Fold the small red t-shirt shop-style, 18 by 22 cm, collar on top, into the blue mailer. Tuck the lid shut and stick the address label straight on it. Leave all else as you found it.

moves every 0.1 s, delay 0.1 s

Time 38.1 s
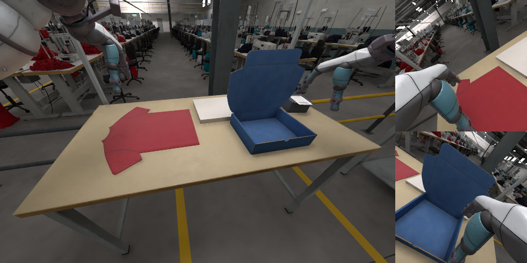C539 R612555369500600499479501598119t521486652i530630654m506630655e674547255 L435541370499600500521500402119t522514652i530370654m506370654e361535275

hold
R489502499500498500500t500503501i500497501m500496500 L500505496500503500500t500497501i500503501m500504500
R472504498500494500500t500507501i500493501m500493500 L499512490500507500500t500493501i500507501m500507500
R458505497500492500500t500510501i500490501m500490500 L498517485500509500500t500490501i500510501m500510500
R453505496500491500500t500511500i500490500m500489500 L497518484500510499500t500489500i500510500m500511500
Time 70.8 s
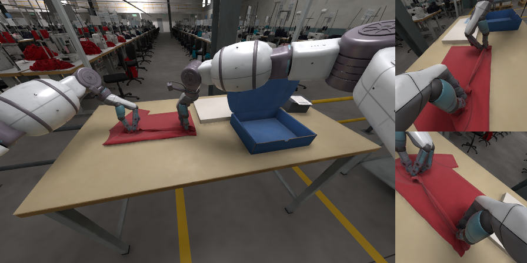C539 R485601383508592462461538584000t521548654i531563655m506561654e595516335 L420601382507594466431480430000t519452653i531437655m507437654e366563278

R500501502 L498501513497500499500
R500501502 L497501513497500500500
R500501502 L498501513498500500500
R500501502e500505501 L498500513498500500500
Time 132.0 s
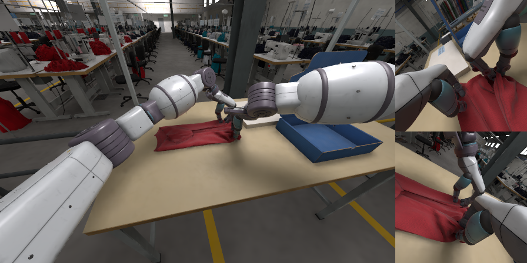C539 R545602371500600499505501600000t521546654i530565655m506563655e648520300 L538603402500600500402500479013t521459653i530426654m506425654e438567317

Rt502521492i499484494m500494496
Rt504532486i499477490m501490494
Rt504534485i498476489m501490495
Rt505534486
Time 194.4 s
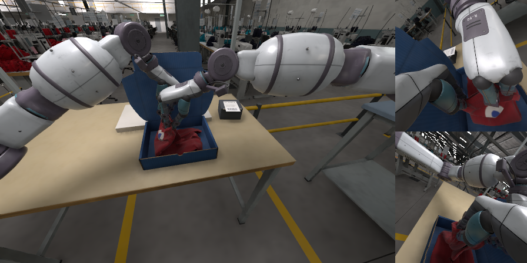C539 R477571345474596494403474504000t519546653i530563655m506562655e626523321 L472571374478597496415479451000t521457654i530438655m506438653e383556296

R512507502500500503500e513510492 L510507502500500502500
R511507502e511510493 L510507502500500502500e507498505
R507505501 L507504501
R502502500
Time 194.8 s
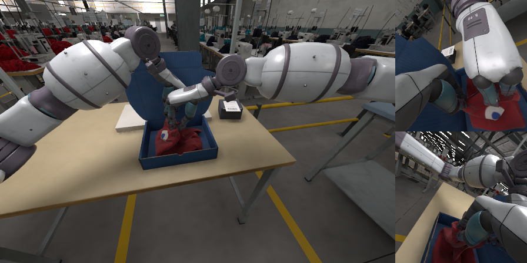C539 R482574346471595494404471504000t519546653i530563655m506562655e631527318 L476574375475597495416476451000t521457654i530438655m506438653e387556299

hold
hold
hold
hold
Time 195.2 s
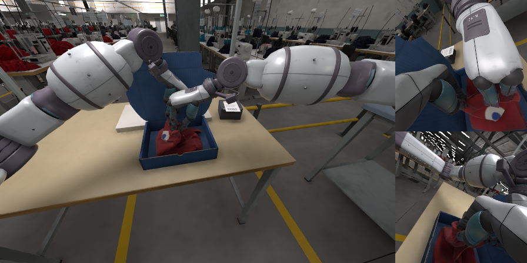C539 R482575346471595494404471504000t519546653i530563655m506562655e631528318 L477575375475597495416476451000t521457654i530438655m506438653e387556299

hold
hold
R500500500500500501500 L501501500
R504503501499500502500 L504504501500499501500
R508507502499500503500 L507507502499499502500
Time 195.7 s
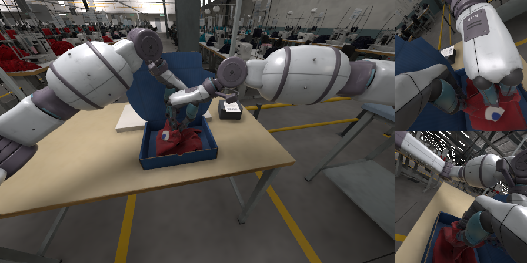C539 R482575346470595494405471504000t519546653i530563655m506562655e631528318 L477575375475597495416476451000t521457654i530438655m506438653e387556299

R510509503499500503500 L510508503499500503500
R510509502500500503500 L510508503500500503500
R509509502499500503500 L510508502500500502500
R509509502499500503500 L509508501500499502500
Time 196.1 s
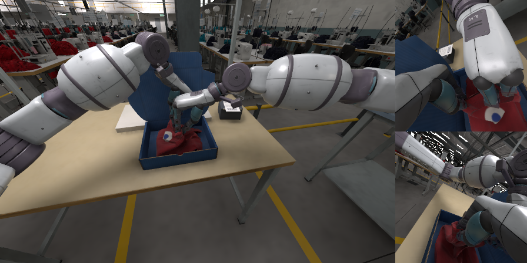C539 R485578347467594493406467504000t519546653i530563655m506562655e635532315 L480578376472596494417473450000t521457654i530438655m506438653e390556301

R509509502499500503500 L509509502499499502500
R510509502500500503500e509504492 L510509503499499502500
R510509502499501503500e509503492 L510509502500500502500
R509508502499501503500e509503492 L509508501500500502500
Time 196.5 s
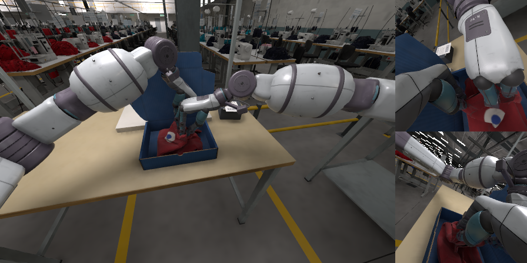C539 R489581348462592492407463505000t519546653i530563655m506562655e639536312 L484581377470595493419470450000t521457654i530438655m506438653e394557303

R508510501499500503500e508505493 L508509501500500502500
R507508502e507503494 L507508502500499502500
R507509501500500502500e505504495 L507510502500499502500
R507509501500500502500e505503495 L506508502500499502500
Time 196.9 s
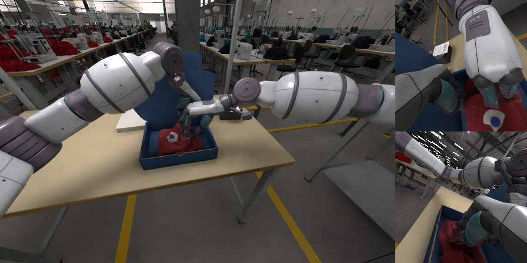C539 R492585349459591491409459506000t519546653i530563655m506562655e641538310 L487585377467594493420468449000t521457654i530438655m506438653e397558305

R507509501499500502500 L506507501500500502500
R507509501499500502500 L506508501500500502500
R507508502500500503500 L507508502500500502500
R506508502e504504496 L506509501500499502500
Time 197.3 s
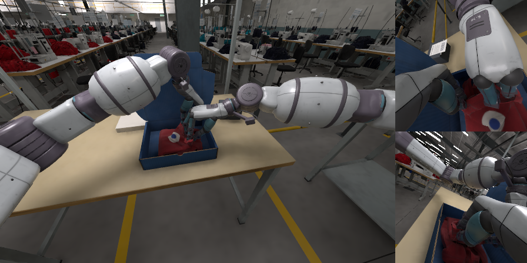C539 R495588349456589490410456506000t519546653i530563655m506562655e644540308 L489588378464593492421466449000t521457654i530438655m506438653e400558306

R504506501500500501500e502501498 L504505500
Re501499499
L500499500
hold
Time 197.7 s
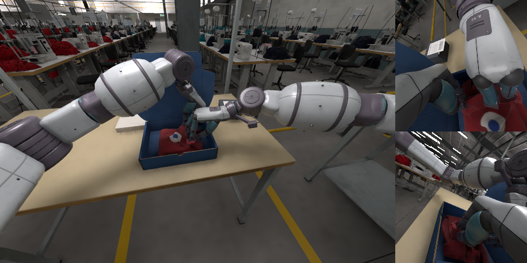C539 R496590349454588490411454506000t519546653i530563655m506562655e645541306 L491590378463592492422464448000t521457654i530438655m506438653e402559307

hold
hold
R494493499500500499500 L494493499500501499500
R489486498500500498500 L489487498500501498500
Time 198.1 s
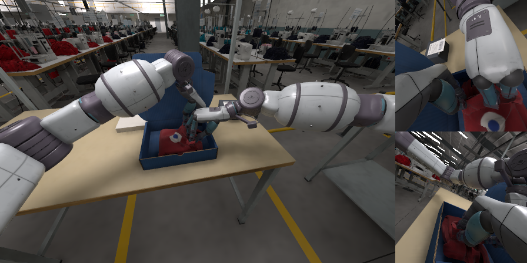C539 R496591349454588490411454506000t519546653i530563655m506562655e645541306 L491591378463592492422464448000t521457654i530438655m506438653e402559307

R485482497501500497500 L485483497500501497500
R486483497501500496500 L486484497500501497500
R487484497501500496500 L487484498500501497500
R487483497500500496500 L487484498500500497500e487493494
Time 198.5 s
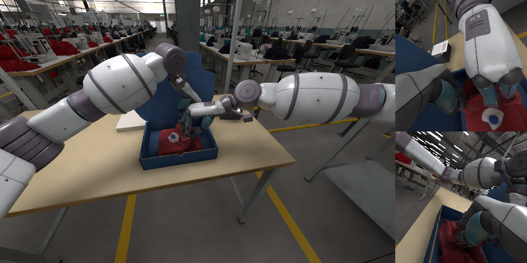C539 R492585348458590491409458506000t519546653i530563655m506562655e641535310 L486585377466594493420467449000t521457654i530438655m506438653e397558305

R487484497500500496500 L486484497500500497500
R485483497501499497500 L486484497500501497500
R485485497501500497500 L486486497500501498500
R485487497501500497500 L486487497500501498500
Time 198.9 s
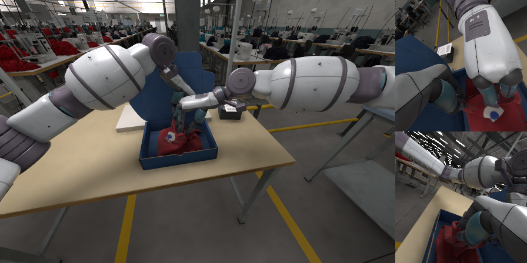C539 R486578347463592491407463505000t519546653i530563655m506562655e636527314 L481578376470595493419471450000t521457654i530438655m506438653e392555302

R486487497501500497500 L486488497500500498500
R485487497 L485488497501500498500
R485487497501500498500 L485488497501501498500
R485488497500500497500 L485488497500501498500
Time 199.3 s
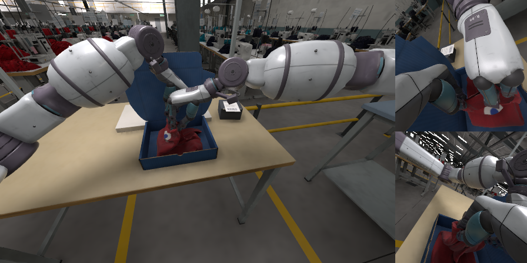C539 R480573346466594493406467505000t519546653i530563655m506562655e631520317 L475573375473596494417474450000t521457654i530438655m506438653e387554299

R485487497500500497500 L486488497500500497500
R485488497501500497500 L486488497
R486488497501500497500 L485488497500500498500
R486488497501500497500 L485488497500501498500
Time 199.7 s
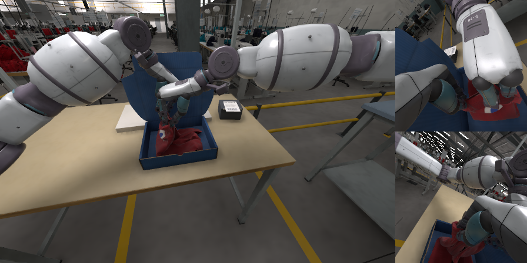C539 R474568345470595493405471505000t519546653i530563655m506562655e624512319 L469568374476597495416477450000t521457654i530437655m506438653e383554296

R485489497 L485491498500501498500
R484493497500500498500 L485494498500501498500e489495492
R485495497500500498500 L485495497e490498492
R485495497 L485494497500501499500e491498493
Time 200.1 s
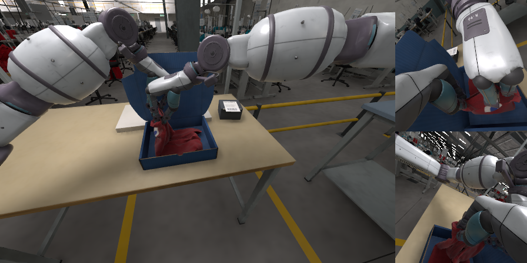C539 R468564343474596494404474504000t519546653i530563655m506562655e618506322 L463564373479598496415480451000t521457654i530437655m506438653e379553293

R485494497501500499500 L485495497500501499500
R485494497501500498500 L485495497500501498500
R485494497 L485495497500502498500
R485496497500500498500 L485495497
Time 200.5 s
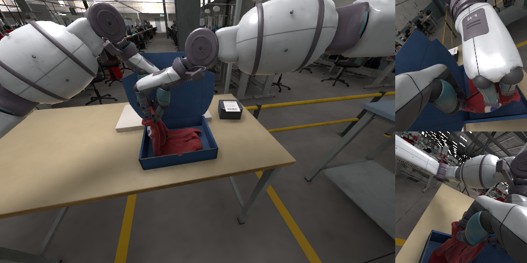C539 R462561342476597495403476504000t519546653i530563655m506562655e611501323 L457562371481598496414481453000t521457654i530437655m506438653e375552290

R486498497 L487497497
R488499497 L489500498
R489501497 L489502498
R490501498 L489502498
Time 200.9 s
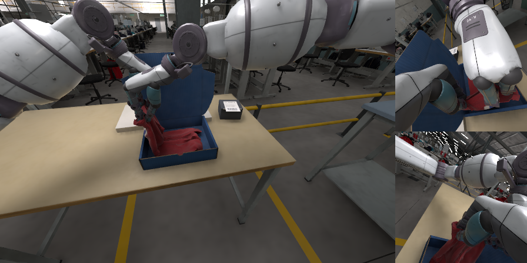C539 R457561341478597495402478504000t519546653i530563655m506562655e605497325 L452560370482598496413482454000t521457654i530437655m506438653e372553287

R489502498 L489502498
R489502498 L490502498
R493503499 L493503498
R498505500 L497505499
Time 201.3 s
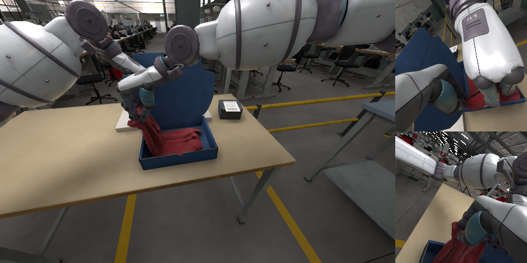C539 R452561340478597495403478504000t519546653i530563655m506562655e601496326 L447561369482598496413482454000t521457654i530437655m506438653e370553284

R500507500 L500506500
R500507500 L500506500
R499506499 L499506500
R499506499 L500506500
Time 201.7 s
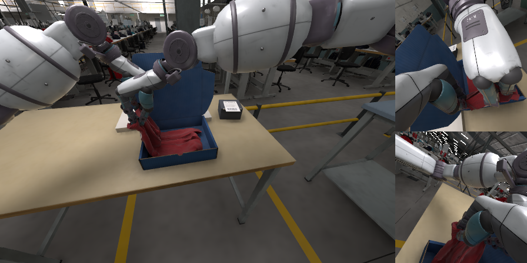C539 R451564340478597495403478504000t519546653i530563655m506562655e599496327 L446564369482598496413482454000t521457654i530437655m506438653e369555283

R504505501 L504505501
R509504502 L509504502
R513502503 L512503503
R513502503 L513503502
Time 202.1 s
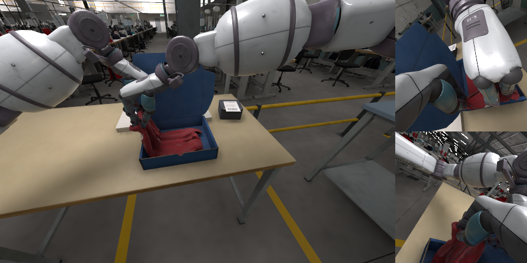C539 R453566340478597495403478504000t519546653i530563655m506562655e601497327 L448566369482598496413482454000t521457654i530437655m506438653e370556284

R512502502 L512503502e505498505
R511503502 L512503502
R512505502500500501500 L512503503500500500500
R514506503 L513506503500500501500
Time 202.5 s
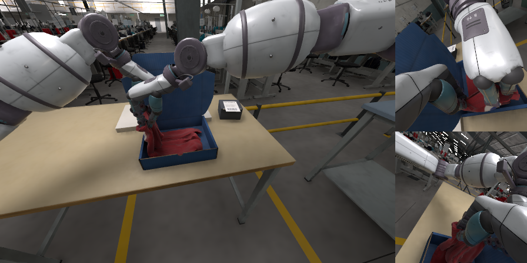C539 R458567341478597495403478504000t519546653i530563655m506562655e606500326 L453567370482598496413482454000t521457654i530437655m506438653e372556286

R515507503499500502500 L514507503500499502500
R514506503499500503500 L514506503500499502500
R514506503 L514505503500500502500
R514506503500500502500 L513506503500500502500
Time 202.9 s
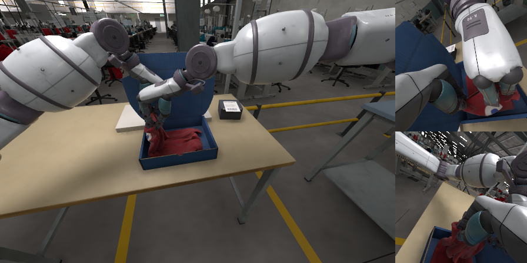C539 R463569342475597494403475504000t519546653i530563655m506562655e612505324 L458569371480598496414480453000t521457654i530437655m506438653e375556289

R514506502499500502500 L514506502
R514507502499500502500 L514506502500499502500
R513509503499500503500 L513508503499499502500
R512510503500500503500 L512510503499499502500
